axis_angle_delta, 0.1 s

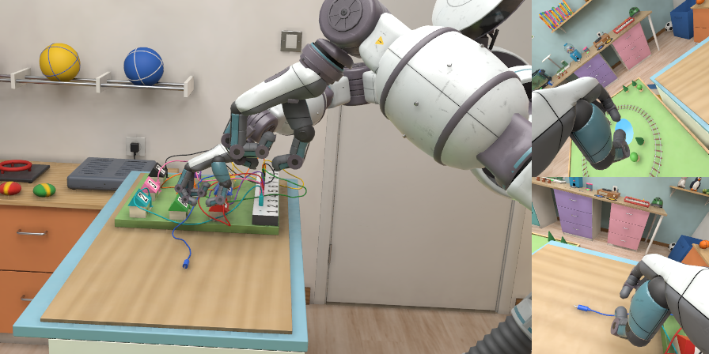R 722 -158 127, 1 34 -94, 100 -5 -1, 8, tips 24 38 133, 26 78 135, 9 55 93. L 523 457 406, 0 0 -100, -100 0 0, 7, tips 24 -38 133, 26 -78 135, 8 -54 93. Base. Camera 446 1441 688, 7 -96 -28, -99 -9 5

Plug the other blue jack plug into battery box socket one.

right position: 0.2 4.5 -2.6; rotation: 1.00 -0.05 0.08 6.2; gripper: 0.8; thumb: 0.0 0.0 0.0; index: 0.0 0.0 0.0; middle: 0.0 0.0 0.0
left position: 0.0 0.0 0.0; rotation: -0.76 -0.65 -0.08 0.1; gripper: 0.8; thumb: 0.0 0.0 0.0; index: 0.0 0.0 0.0; middle: 0.0 0.0 0.0
